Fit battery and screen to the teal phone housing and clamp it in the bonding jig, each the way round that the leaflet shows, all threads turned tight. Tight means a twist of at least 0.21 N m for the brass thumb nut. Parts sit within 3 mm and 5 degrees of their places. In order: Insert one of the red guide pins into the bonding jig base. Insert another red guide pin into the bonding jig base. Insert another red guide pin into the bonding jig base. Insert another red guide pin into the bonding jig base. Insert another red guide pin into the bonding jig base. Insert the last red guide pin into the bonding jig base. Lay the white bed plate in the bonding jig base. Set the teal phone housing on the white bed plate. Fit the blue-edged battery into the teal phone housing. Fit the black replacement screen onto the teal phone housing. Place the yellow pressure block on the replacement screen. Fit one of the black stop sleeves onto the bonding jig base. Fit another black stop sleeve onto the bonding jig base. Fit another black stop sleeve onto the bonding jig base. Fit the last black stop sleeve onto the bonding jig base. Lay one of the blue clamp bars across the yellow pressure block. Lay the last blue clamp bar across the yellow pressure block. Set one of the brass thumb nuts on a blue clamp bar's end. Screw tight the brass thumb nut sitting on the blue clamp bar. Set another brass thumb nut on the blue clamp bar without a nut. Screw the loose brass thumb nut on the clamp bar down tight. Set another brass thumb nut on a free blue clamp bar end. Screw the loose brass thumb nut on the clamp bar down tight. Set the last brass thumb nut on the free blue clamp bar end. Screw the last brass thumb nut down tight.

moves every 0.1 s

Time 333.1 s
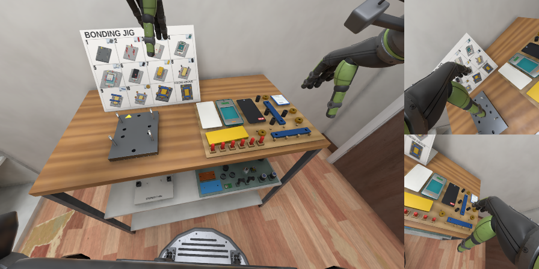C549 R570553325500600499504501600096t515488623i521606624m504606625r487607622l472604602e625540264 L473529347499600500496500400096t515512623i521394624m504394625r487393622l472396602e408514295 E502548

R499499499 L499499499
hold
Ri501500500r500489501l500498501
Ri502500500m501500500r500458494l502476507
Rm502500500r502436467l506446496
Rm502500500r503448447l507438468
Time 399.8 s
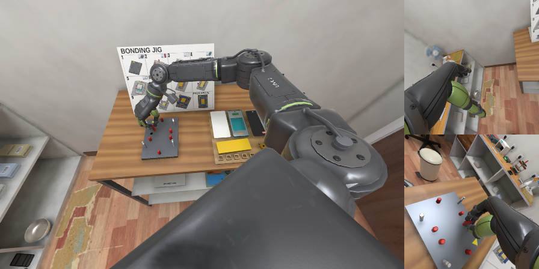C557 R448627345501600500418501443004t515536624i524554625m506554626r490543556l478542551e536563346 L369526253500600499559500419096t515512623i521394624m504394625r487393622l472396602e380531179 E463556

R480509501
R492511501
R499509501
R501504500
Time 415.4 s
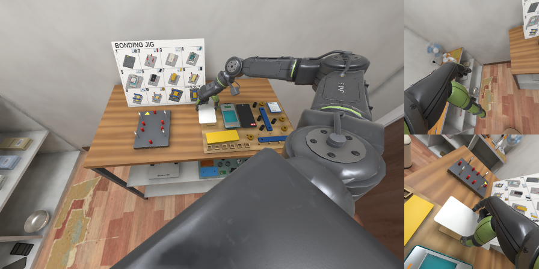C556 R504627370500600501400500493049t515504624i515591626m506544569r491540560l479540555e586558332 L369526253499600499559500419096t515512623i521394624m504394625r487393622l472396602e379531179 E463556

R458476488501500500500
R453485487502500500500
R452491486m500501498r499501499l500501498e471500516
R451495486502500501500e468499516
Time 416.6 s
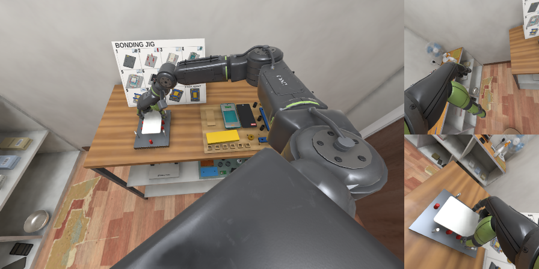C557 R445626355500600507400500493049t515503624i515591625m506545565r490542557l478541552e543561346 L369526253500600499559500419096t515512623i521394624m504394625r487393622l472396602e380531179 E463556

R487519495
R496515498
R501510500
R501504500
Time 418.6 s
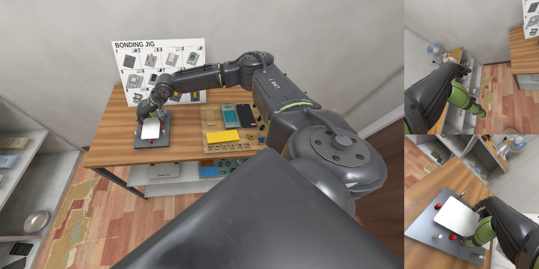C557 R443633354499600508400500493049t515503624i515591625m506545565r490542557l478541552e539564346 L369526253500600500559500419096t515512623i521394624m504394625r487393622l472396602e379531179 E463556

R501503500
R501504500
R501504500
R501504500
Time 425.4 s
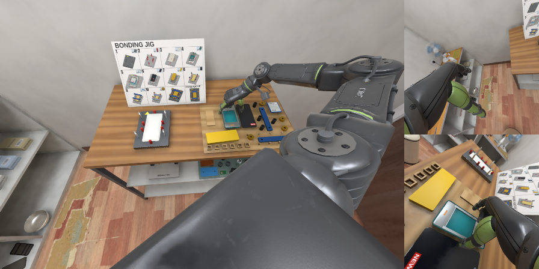C556 R535636373500600501400500492059t515496624i515597625m506543574r490540566l478539559e597556323 L369526253499600499559500419096t515512623i521394624m504394625r487393622l472396602e379531179 E463556

R498501499
R499504500500500500500
R500507500
R500507499
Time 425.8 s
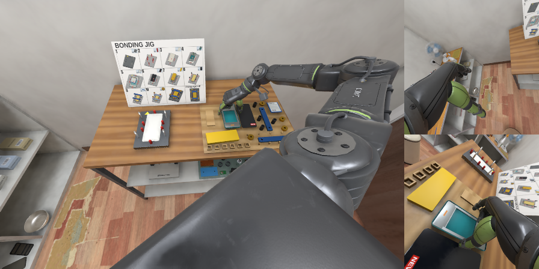C556 R535638373500600500400500491059t515496624i515597625m506543574r490540566l478539559e596557324 L369526253499600499559500419096t515512623i521394624m504394625r487393622l472396602e379531179 E463556

R501504499
R501501499
hold
hold
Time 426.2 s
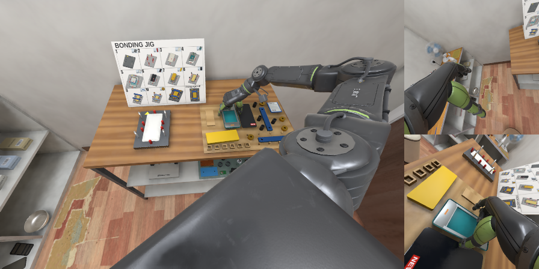C557 R535639373500600500400500491059t515496624i515597625m506543574r490540566l478539559e596557324 L369526253499600499559500419096t515512623i521394624m504394625r487393622l472396602e379531179 E463556

R498499499
R496499498
R496498498
R496498499e498497503
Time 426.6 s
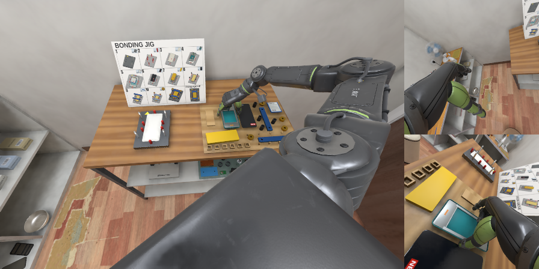C557 R533639372500600500400500491060t515496624i515597625m506543574r490540566l478539559e595557325 L369526253499600499559500419096t515512623i521394624m504394625r487393622l472396602e379531179 E463556

R496499499
R495499499
R496500498
R496499499
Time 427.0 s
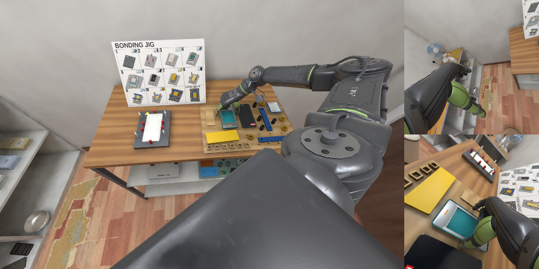C556 R531640372500600500400500491060t515496624i515597625m506543574r490540566l478539559e594557326 L369527253499600499559500419096t515512623i521394624m504394625r487393622l472396602e379531179 E463556

hold
Rt499500501
R502499499
R503499499
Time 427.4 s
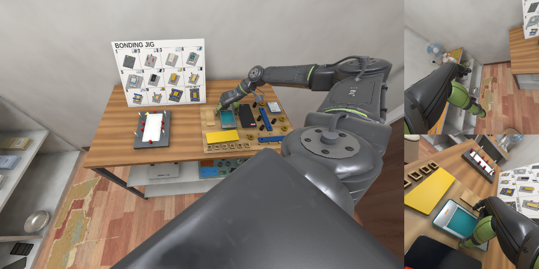C557 R531640372500600500400500491060t515495625i515597625m506543574r490540566l478539559e594557326 L369527253499600499559500419096t515512623i521394624m504394625r487393622l472396602e379531179 E463556

Rt500501500
hold
hold
R501499499500501500500
R501499499500502500500
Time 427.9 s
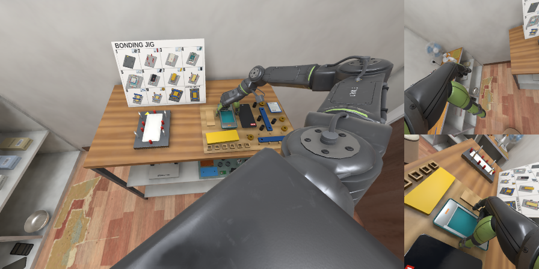C557 R532640372500600500400500492059t515496625i515597625m506543574r490540566l478539559e594557325 L369526253499600499559500419096t515512623i521394624m504394625r487393622l472396602e379531179 E463556

R500500499
R500501500
R500502500
R500503499
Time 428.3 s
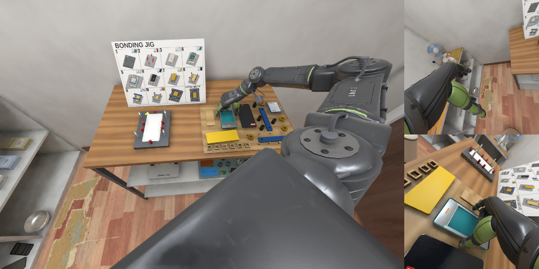C556 R532641373500600500400500493059t515496625i515597625m506543574r490540566l478539559e594557326 L369526253499600499559500419096t515512623i521394624m504394625r487393622l472396602e379531179 E463556

hold
hold
hold
Rt500504500i500493501
hold
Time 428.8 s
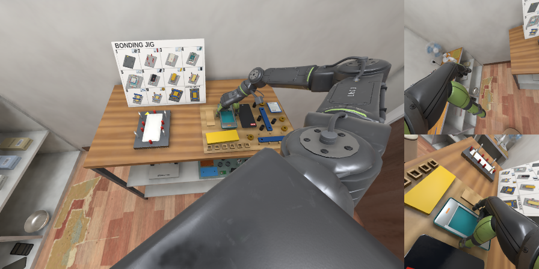C556 R532641372500600500400500493056t515498625i515594625m506543574r490540566l478539559e594557326 L369526253499600499559500419096t515512623i521394624m504394625r487393622l472396602e379531179 E463556

Rt500504500i500494500
Rt500504500i500497500
Rt500504500i500497500
Rt500501500i500499500
Rt500504500i500494500m500500499r500500499l501500499
Rt500507501i500491501m500500497r500500497l501500497
R500494499t500508501
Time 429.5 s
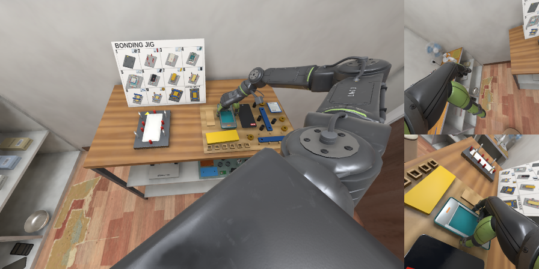C557 R532641372500600500400500493051t515501624i515590625m506543574r490540565l479539559e594557326 L369526253499600499559500419096t515512623i521394624m504394625r487393622l472396602e379531179 E463556

R501485499t500510500i500491500m500500497r500500497
R497473499i501491500m500500497r500500497l501501497
R491464497t500509500m500500497
R481463495m500500497r500500497
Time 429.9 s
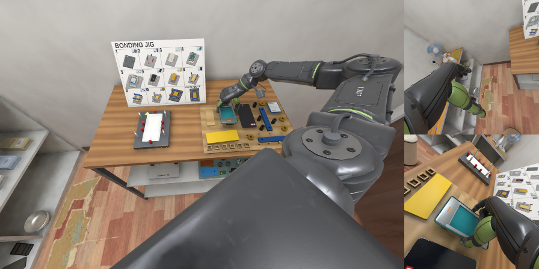C557 R530631372500600500400500493050t515502624i515589626m506544569r490540561l479540555e596555324 L369526253499600499559500419096t515512623i521394624m504394625r487393622l472396602e379531179 E463556

R468468492m500500497r500500497l500500498
R458476490
R453484489m500500497r500501497l500500498
R451491489
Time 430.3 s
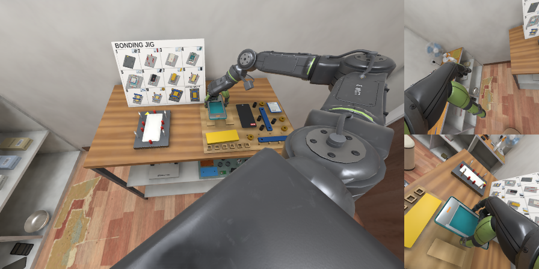C556 R513621369500600500400500493050t515502624i515589626m506544566r490540558l479540553e592555328 L369526253499600499559500419096t515512623i521394624m504394625r487393622l472396602e379531179 E463556

R450496488e474504520
R450498488t501509501m500501498r499501499l500501499e470502521
R451498489
R451498488
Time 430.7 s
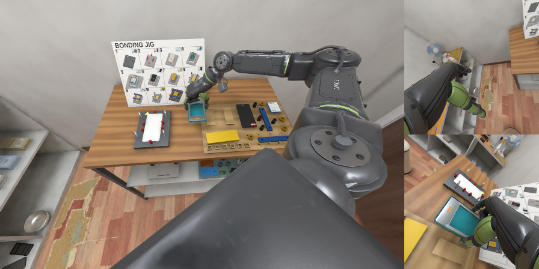C557 R492620364500600500400500493050t515501624i515589626m506544563r490542557l479541551e580557336 L369527253499600499559500419096t515512623i521394624m504394625r487393622l472396602e379531179 E463556

R451498488r500502499l500501499
R451498489
R451499489
R451500488e456500513
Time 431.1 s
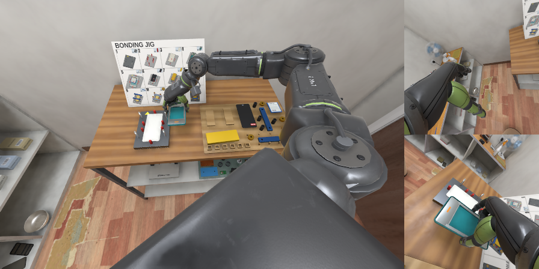C557 R473620360500600500400500493050t515501625i515589626m506545563r490543556l478542551e564559343 L369526253499600499559500419096t515512623i521394624m504394625r487393622l472396602e379531179 E463556

R451502488
R454505489
R458510490
R466515492
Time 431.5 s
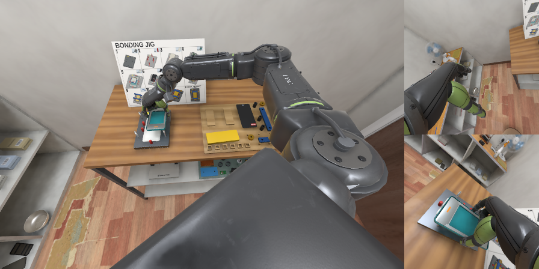C557 R452623356500600500400500493050t515501625i515589626m506545563r490543556l478542550e545561346 L369527253499600499559500419096t515512623i521394624m504394625r487393622l472396602e379531179 E463556

R477519494
R488519497
R497516499
R501510499
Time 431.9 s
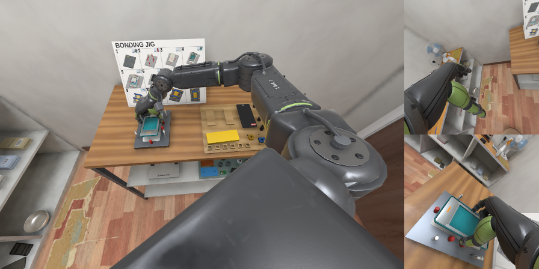C557 R443632354500600500400500493050t515501625i515589626m506545563r490543556l478542550e538565346 L369527253500600500559500419096t515512623i521394624m504394625r487393622l472396602e380531179 E463556

R502504499
hold
hold
hold
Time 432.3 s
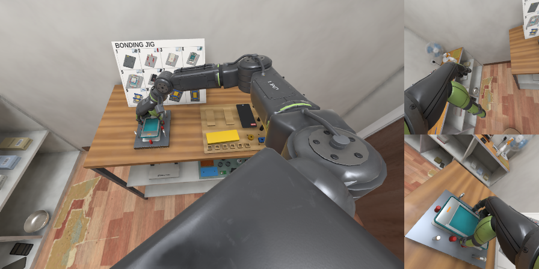C557 R443633354500600500400500493050t515501625i515589626m506545563r490543556l478542550e538566345 L369526253499600500559500419096t515512623i521394624m504394625r487393622l472396602e379531179 E463556

hold
R502498501
hold
hold
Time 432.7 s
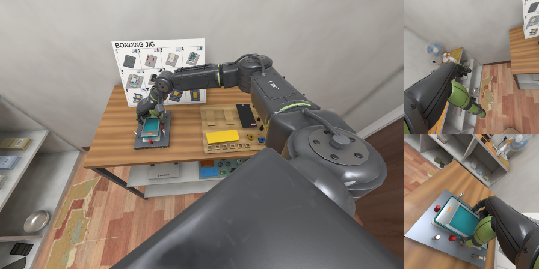C557 R443633354500600500400500493050t515501625i515589626m506545563r490543556l478542550e538566345 L369527253500600500559500419096t515512623i521394624m504394625r487393622l472396602e380531179 E463556

hold
R501500499503500500500
R501502498507500500500
R501503498507500500500
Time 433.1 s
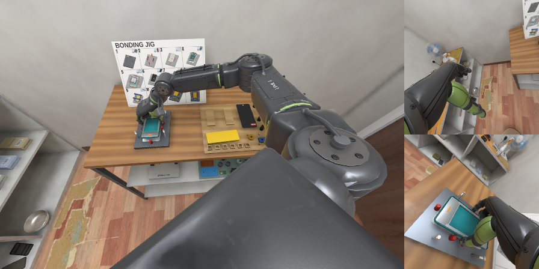C557 R443634354500600506400500493050t515501625i515589626m506545563r490543556l478542550e538565346 L369527253500600499559500419096t515512623i521394624m504394625r487393622l472396602e380531179 E463556

R501503499e500497500
R502503499e499499500
R501502500e499500500
R501503499
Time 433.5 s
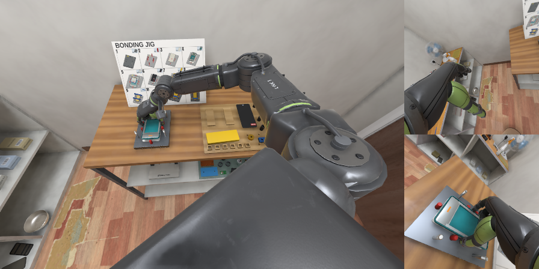C557 R443635354500600508400501493050t515501625i515589626m506545563r490543556l478542550e538565346 L369527253500600499559500419096t515512623i521394624m504394625r487393622l472396602e379531179 E463556

R501503499
R501504500
R501505500
R501504499
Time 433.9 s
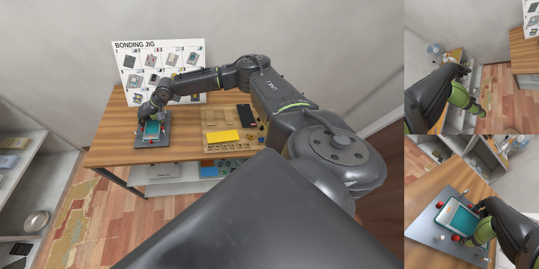C557 R443638354500600508400501493050t515501625i515589626m506545563r490543556l478542550e537566345 L369526253500600500559500419096t515512623i521394624m504394625r487393622l472396602e379531179 E463556

R502502500
R502501500
R501500500
R501500500
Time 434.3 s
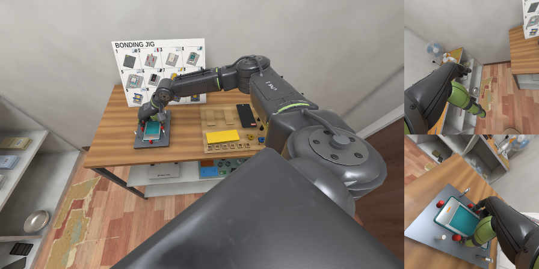C557 R443638354500600508400501493050t515501625i515589626m506545563r490543556l478542550e537566345 L369526253500600500559500419096t515512623i521394624m504394625r487393622l472396602e379531179 E463556

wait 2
Rt500505500i500496500
Rt500501500i500500501
Rt500498500i500502500
Rt500496500i500504500
Rt500496500
Rt500498500i500503500
hold
